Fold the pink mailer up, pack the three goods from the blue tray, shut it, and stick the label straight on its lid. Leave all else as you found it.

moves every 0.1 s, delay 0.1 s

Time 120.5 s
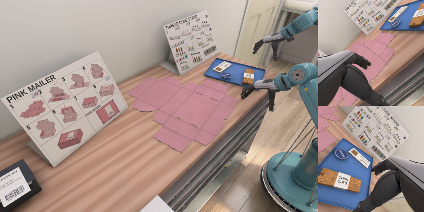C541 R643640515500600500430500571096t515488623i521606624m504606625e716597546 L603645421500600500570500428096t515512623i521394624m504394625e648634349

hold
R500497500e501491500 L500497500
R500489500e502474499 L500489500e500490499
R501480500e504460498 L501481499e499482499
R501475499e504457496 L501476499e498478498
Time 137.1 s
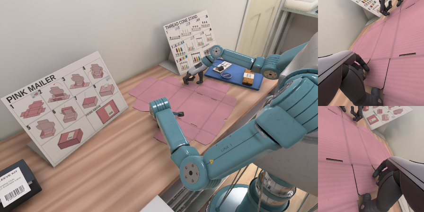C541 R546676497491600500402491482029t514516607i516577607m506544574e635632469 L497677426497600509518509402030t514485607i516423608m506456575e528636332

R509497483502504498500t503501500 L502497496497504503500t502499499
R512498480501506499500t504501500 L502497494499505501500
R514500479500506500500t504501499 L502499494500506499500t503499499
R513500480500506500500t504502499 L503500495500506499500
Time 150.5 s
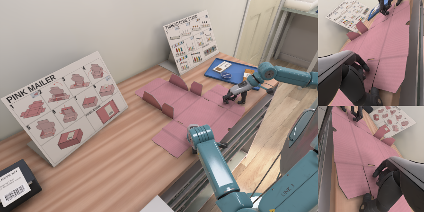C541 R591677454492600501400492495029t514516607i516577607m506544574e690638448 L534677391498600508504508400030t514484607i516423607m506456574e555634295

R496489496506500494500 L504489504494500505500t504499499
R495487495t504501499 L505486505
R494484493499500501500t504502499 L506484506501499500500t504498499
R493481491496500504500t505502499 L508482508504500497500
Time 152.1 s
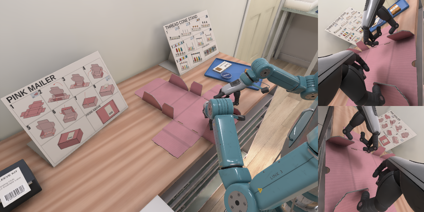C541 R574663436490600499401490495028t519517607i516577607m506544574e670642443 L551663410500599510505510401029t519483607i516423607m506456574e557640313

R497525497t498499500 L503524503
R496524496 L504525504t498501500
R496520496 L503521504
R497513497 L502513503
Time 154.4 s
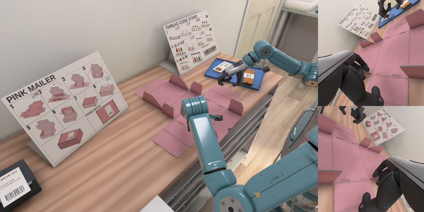C541 R583653463490599499401490494029t516517607i516577607m506544574e677633457 L525653399500599510505510401029t517483607i516423607m506456574e546631306

R516516547 L455516479
R513528536 L465528484
R509539525 L476539489
R506540514 L487540493
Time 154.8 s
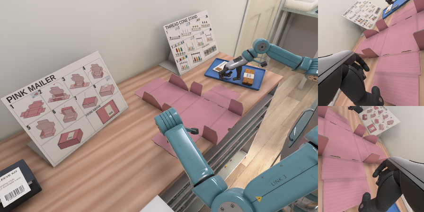C541 R590663484490599499401490494029t516517607i516577607m506544574e682631459 L505663389500599510505510401029t517483607i516423607m506456574e544628302

R503534508 L493534496
R502525504 L496525498
R501516502 L498517499
R498508498 L502508503
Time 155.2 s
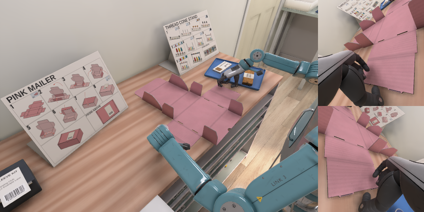C541 R591676487490599499401490494029t516517607i516577607m506544574e682633457 L502676388500599510505510401029t517483607i516423607m506456574e546631304

R494503495 L505502506
R493502493 L505502507
R495502494t501500500 L504501505
R497499495502500498500 L504498504498500502500
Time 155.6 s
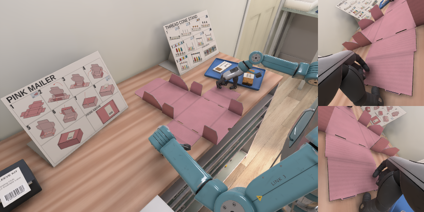C541 R589677486490599500401490494029t515517607i516577607m506544574e681633457 L503677389499600510506510401029t516484607i516423607m506456574e546631305

R496495496505500495500 L504495504495500505500
R496492496507500494500t504500499 L504492504494500506500
R497491495506500495500t504501499 L504490504494499506500
R497490495504500497500 L504489505496499504500t503498499
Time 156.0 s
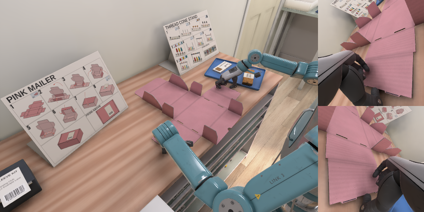C541 R589675486497600508400497493030t514516607i516577607m506544574e679632458 L504675390492600502505503400030t514485607i516423607m506456574e545630305

R495488495t505502499 L505488505t504498499
R495487494498501501500 L506487505501500498500
R494486493496501502500 L506487506503500497500t505498499
R496491494497500502500t505502498 L505491505
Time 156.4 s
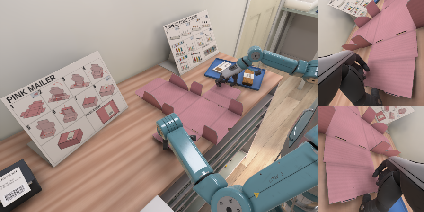C541 R588670485498600510400499493030t514516607i516577607m506544574e679632459 L504670391490600500505501400030t513484607i516423607m506456574e544630306

Lt506497498
Rt506502498 L503500503
hold
Lt506498499
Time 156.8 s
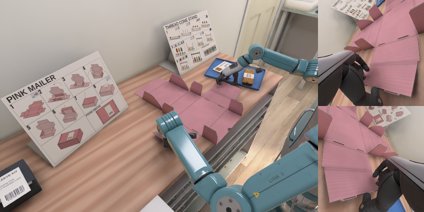C541 R588668484497600508400497493029t515517607i516577607m506544574e679631459 L505668391491600502505502400029t515483607i516423607m506456574e544629305

R496500496 L504500504501499498500
R495495494497501502500 L506494507503500497500
R493487491495501504500 L508488511505500495500
R490478488494501505500t505500499 L511479514506500495500t505499499
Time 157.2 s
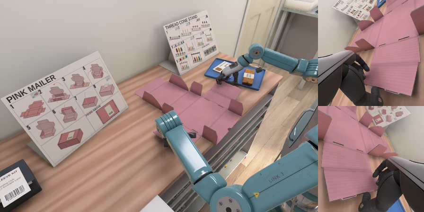C541 R588667484496600506400496493028t516517607i516577607m506544574e679631459 L505667391493600503505504400029t516483607i516423607m506456574e544629306

R487472485495501505500 L514473516505500495500
R484469483497501503500t500499500 L516469518503499497500t501500500
R481469478t496498500 L519468521t497501500
R476473474 L524473526t496502501
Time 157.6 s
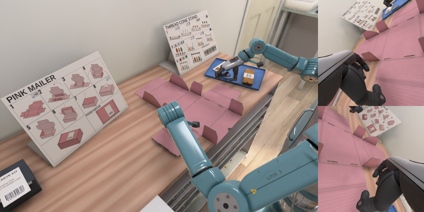C541 R581654477490599499401490495027t520518606i516577607m506544574e674630460 L512654399499599510505510401028t520482606i516423607m506456574e542628310

R472478471t497499500 L527478530
R470484468 L529484532
R470490467 L530490533t499500500
R471497467e471505486 L530497532
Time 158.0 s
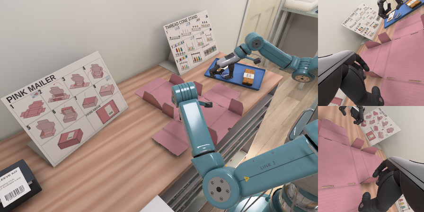C541 R571646466490600499401490495028t516517607i516577607m506544574e664630459 L522646411499599510506510401029t517484607i516423607m506456574e541628319

R472503470 L528503530
R475508473 L525508527
R480510478 L520510522e513508518
R489507487500500501500 L512507513
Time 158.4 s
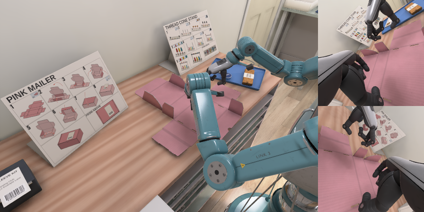C541 R558648451490600499401490495028t516517607i516577607m506544574e651632452 L535647425499599510506510401029t516483607i516423607m506456574e546631332

hold
hold
R500500500
hold
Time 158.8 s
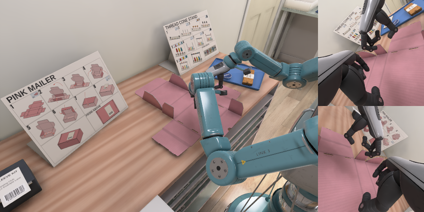C541 R556649449489599499401489495028t516517607i516577607m506544574e651633451 L537649427499599510506510401029t516483607i516423607m506456574e547632333

hold
R508502509 L491502490
R518504520 L482505480
R527506529 L474506472
R532507534 L469506467
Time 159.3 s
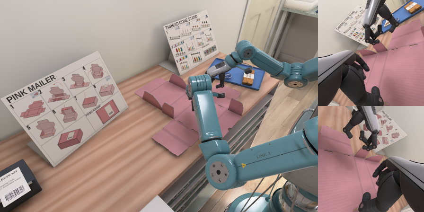C541 R561650455489599499401489495028t516517607i516577607m506544574e658633455 L532650421499599510506510401029t516483607i516423607m506456574e545631326

R533507537 L467507464
R534508537 L467508463
R534508537 L466508463
R534508537 L466508463
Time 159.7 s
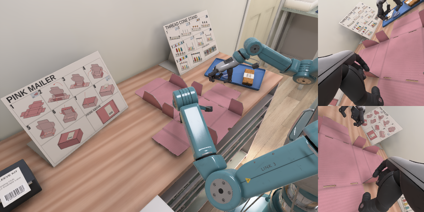C541 R576653470489599499401489495028t516517607i516577607m506544574e672631460 L518653406499599510506511401029t516483607i516423607m506456574e542629312

R533509537 L467509464
R531513534 L469513466
R524525526 L477525475
R515536516 L485536484
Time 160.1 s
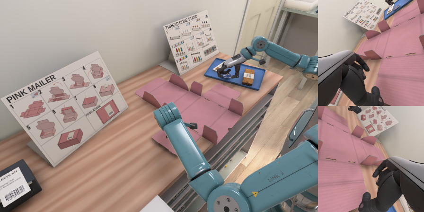C541 R588657484489599499401489495028t516517607i516577607m506544574e681628462 L505657392500599511506511401029t516483607i516423607m506456574e541626304

R506537507 L493537493
R500532501e497510489 L499531499
R499523499 L502523502
R499516498 L502515502
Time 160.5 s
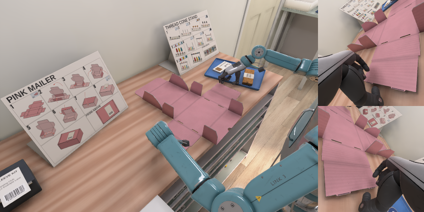C541 R592673488489599499401489495028t516517607i516577607m506544574e682632458 L502673388500599510505510401029t516483607i516423607m506456574e545630303

R497508496 L504508504
R494503493 L506503506
R493500493 L506500507
R495499495 L505500506
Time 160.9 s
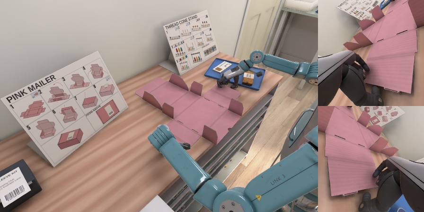C541 R590676487490599499401489495028t516517607i516577607m506544574e682633457 L503676390499599510505510401029t516483607i516423607m506456574e546630304

R497499497503500497500 L503499504497500502500
R498498497505500495500t501500500 L503498503495500505500
R497496497507500494500t502500500 L503496503494500506500
R497493497507500494500 L503493503494500506500t503499499
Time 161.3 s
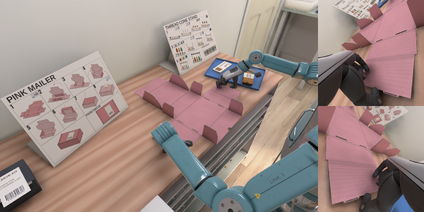C541 R589675486493600503400493494029t514516607i516577607m506544574e680633457 L504675391496600506505506400030t514484607i516423607m506456574e545630305

R497490496 L503490504496500504500
R496487496t503501500 L504488504
R496487495499500501500 L504487504501500499500
R497489496497500502500t504501499 L504488504502500497500t503499499
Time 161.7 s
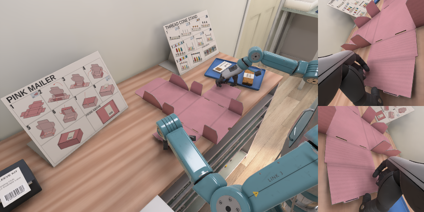C541 R589671485498600510400499494029t514516607i516577607m506544574e679632458 L505671391490599500505501400029t515484607i516423607m506456574e544629306

R498494497 L503493503
L502497502501499499500
R499499498
hold
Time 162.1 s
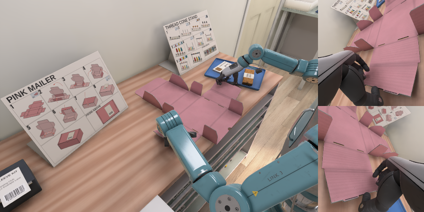C541 R588668484497600507400497494029t516517607i516577607m506544574e679631459 L506668392492600502505503400028t516483606i516423607m506456574e543629306

hold
R497494497498500502500 L504494505502500498500t503501500
R494486495495500504500 L507486508504500496500
R492477492494500505500t502500500 L509478511506500495500
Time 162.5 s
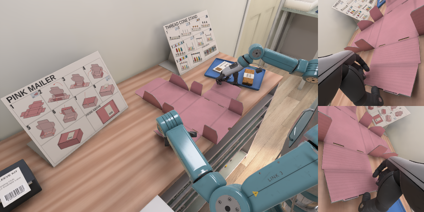C541 R587666484495600505400495494029t516517607i516577607m506544574e679631459 L506666393494600504505505400029t516483607i516423607m506456574e543629306

R489472488495501505500 L512472513505500495500t502500500e499500507
R484469482497501503500 L516469517503500497500
R479469477 L521469523
R475473473 L525473527t501500500
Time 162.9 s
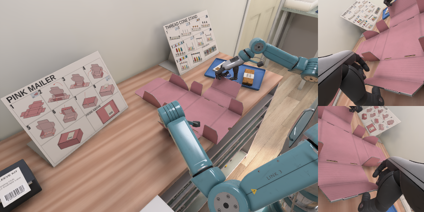C541 R582654478490599500401490495029t517517607i516577607m506544574e674630461 L512654400499600510505510401029t517484607i516423607m506456574e542628311

R472477470t501500500 L528477530
R470484467 L530484532t500500499
R469490466 L530490534
R470498467t500500499 L530497533
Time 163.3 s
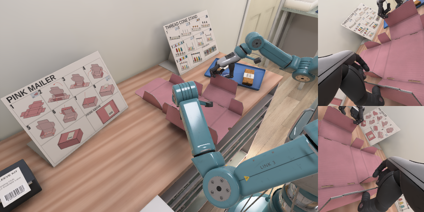C541 R570646464490600500401490495029t517517607i516577607m506544574e661630459 L524646413499600510505510401029t517484607i516423607m506456574e542629323

R472504470 L528503531t499500500
R476509474t499500500 L524509527
R480511478 L520511522
R488508487 L512508513
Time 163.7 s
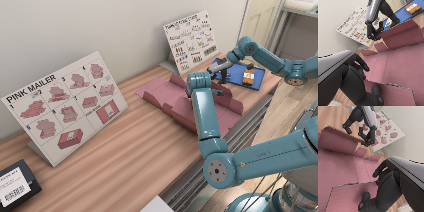C541 R560647453490600500401490495028t517517606i516577607m506544574e653631454 L534647424499600510505510401029t517483607i516423607m506456574e545630331

hold
L500501500501500500500
Rm500499501
hold
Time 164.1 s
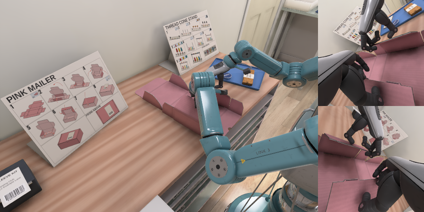C541 R557649450490599500401490495029t516517607i516577607m506544574e651632452 L537649428499599510505510401029t516483607i516423607m506456574e547631334

R501499501t499499500 L499499499
R503491503 L497492497t499501500
R506482506 L494482494
R510473509m499500500 L491473489
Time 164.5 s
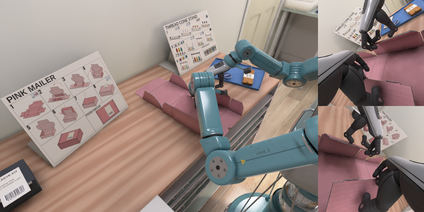C541 R558646451490599500401490495029t516516607i516577607m506543575e651631454 L536646427499599510505510401029t516484607i516423607m506456574e545630333

R514468511t501500500 L490469485
R519472510m500501500 L492472479
R524480508 L495480475
R524489505 L497489476t501500500
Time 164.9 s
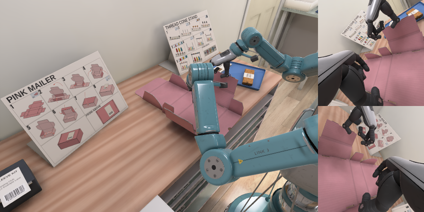C541 R563635455489599500401489495029t516516607i516577607m506543575e653628458 L533635421499599511505511401030t515484607i516423607m506456574e541627331

R520495503 L499495480
R512499501e508503500 L500498488
R504500501e502503498
hold
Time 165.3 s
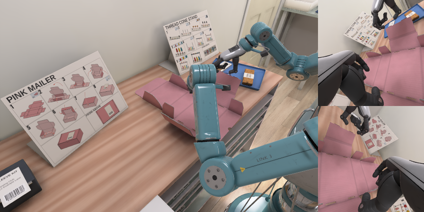C541 R572632456489599500401489495029t516516607i516577607m506544575e659628460 L532632412499599511505511401030t516484607i516423607m506456574e540626324

hold
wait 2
Lt500500501i500499502m500500501
Lt501504508i500493510m499499512
Lt502513515i501483517m498489533
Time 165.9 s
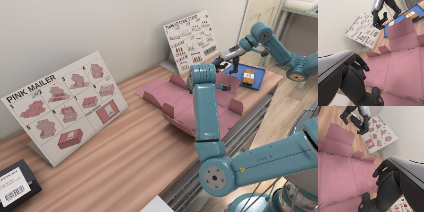C541 R572632456490599499401490495029t516516607i516577607m506544575e658628460 L532632412499599511505511401030t516484608i516422609m506456575e540626324

Lt499522514i503478513m498461546
Lt499522508i505484506m499441536
Lm500450516
Lt499507500i502496500m500476502
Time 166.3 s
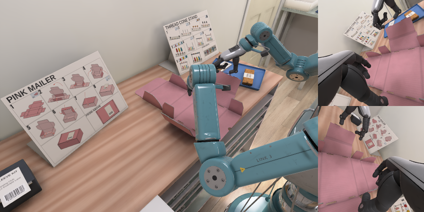C541 R572632456490599499401490495029t516516607i516577607m506544575e658628460 L532632412499599511505511401089t516508624i520397625m504411625e540626324

Li501497499m500491499
Lm500496500
hold
hold
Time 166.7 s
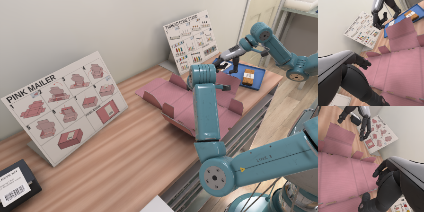C541 R572632456490599499401490495029t516516607i516577607m506544575e658628460 L532632412499599511505511401096t515512623i521397625m504394625e540626324

hold
Rt500500502i500501503
Rt501495509i500508511m499501513
Rt502486515i502518517m498512534
Rt497477513i503523512m498542546
Rt497478507i505517505m499553535
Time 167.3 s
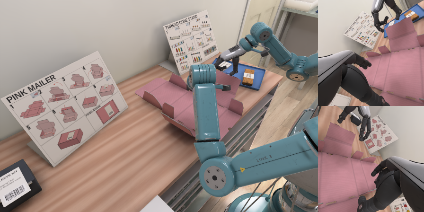C541 R572632456490599499401490495059t517502622i517597624m504557610e658628460 L532632412499599511505511401096t515512623i521397625m504394625e540626324

Rt501486501m500544515
Rt500495500i502503500m500526502
Rt500498500m500513500
hold
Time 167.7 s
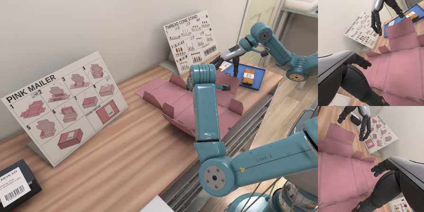C541 R572632456490599499401490495096t516488623i521605625m504604626e658628460 L532632412499599511505511401096t515512623i521397625m504394625e540626324

hold
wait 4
R496504497500498500500 L503502498499502502500t500496501i500499500m500501500
R491508493500496499500 L507504495499505503500t500489501i500505500m500507500
R487512490500495498500 L510506492499508505500t500484501i500511500m500512500e503504494
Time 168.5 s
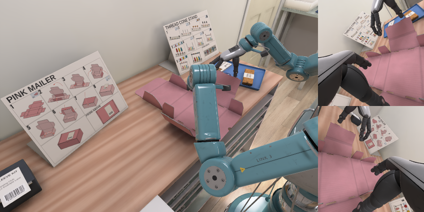C541 R570633455490599499401490493096t515488623i521604625m504606626e657628459 L533633412498600510503510401096t516510624i521397625m504394625e540626323

R484514488501494498500 L511507491498510506500t500486500i500512500m500512500
R483515487501493498500 L512508491498510507500t499488500i500511500m500512500
R483515487501493498500 L513508491498510507500t499487500i500511500m500512500
R483515487500494498500 L513508491498510507500t500486500i500511500m500512500
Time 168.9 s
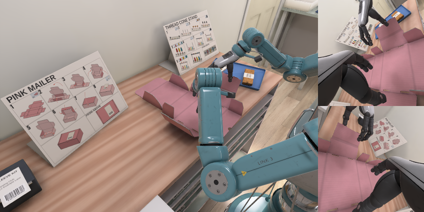C541 R564639450494600499402494484096t515488623i521604625m504606626e651629457 L538636408490599508488507401066t515492624i521412626m504410625e541628320

R483515487500494498500 L513508491498511507500t500488500i500511500m500512500
R483515488501494497500 L513508491498511506500t500490500i500512500m500512500
R483515487501493498500 L513508491498510506500t500491500i500512500m500512500
R483515487501493498500e486494497 L513508491498510507500t500492500i500506500m500512500
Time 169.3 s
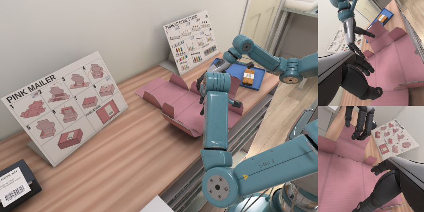C541 R558645445497600500403497476096t515488623i521604625m504606626e646628454 L542639404482598508474503403040t515479624i521425626m504423625e541628317

R483515487500494498500e486491500 L513508491498510507500t500497500i500506500m500505500
R483515488500494498500e485492498 L513508491498510506500i500501500
R484516488500494498500 L512508490498510506500t501495499i500506499m500501500
R485517488501495499500 L512509490498511507500t500499500i500502500m500502500
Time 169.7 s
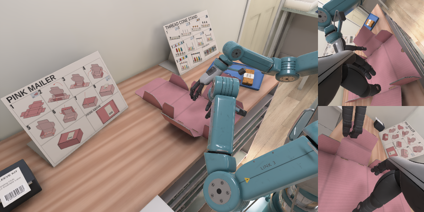C541 R550653439501600500406501465096t515488623i521604625m504606626e638625452 L548643400472596508459496409025t515473624i521434626m504433625e541628313

R487519489501496499500 L512510491499511507500t500496499i500504499m500502499
R488521490500497499500 L512511491498510506500t500501500i500499500m500501500
R489521491500498499500 L510514492498510506500m500501500
R492522492 L505520494498509506500
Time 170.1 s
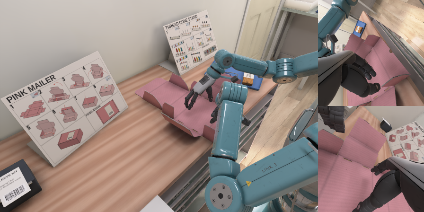C541 R544661435503600501408503460096t515488623i521604625m504606626e633625447 L553647396464593511446489417019t515470624i521436625m504435625e542628309

R494522493 L501525496499507505500
R495519494 L496524499
R495515495 L493521501500501501500
R497512497 L493515502
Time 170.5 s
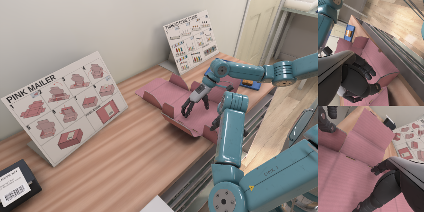C541 R542669432503600501409503459096t515488623i521604625m504606626e632626444 L553656395460591513440484422021t515471624i521435625m504435625e543629305

R498508498 L495510501
L498505501
hold
hold
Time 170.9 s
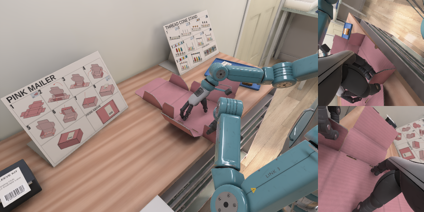C541 R540672431502600501409502460096t515488623i521604625m504605626e632626443 L551660396459591513440484422021t515471624i521435625m504435625e544629304

Rm500503499
hold
Rm501503499
Rm501503500
Rm501503500
R501503499500499499500
Rm500503500
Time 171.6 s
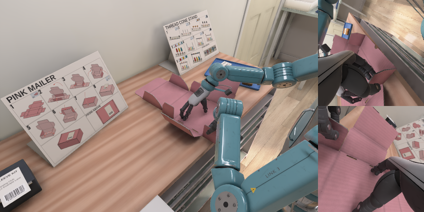C541 R540672431502600501409502459096t516488623i521604625m504606625e632626443 L551660396459591513440484422021t515471624i521435625m504435625e544629304

hold
R500502500m501503501
Rm501502501
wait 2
R501504500
R501508500m500502500 L500500500t500496500i500504500m500504500
R501512500
Li500505500m500505500
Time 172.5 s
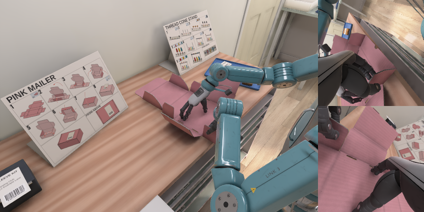C541 R540672431500600501409500459096t516488623i521604625m505606625e632627443 L551660395459590513440484422017t515469624i521437625m504437625e544629304

R502511500 Lt500497500i500505500m500505500
R502511500 Lt500497500i500505500m500505500
Rm499503501 Lt500497500i500505500m500505500
L499500501t500497500i500505500m500505500
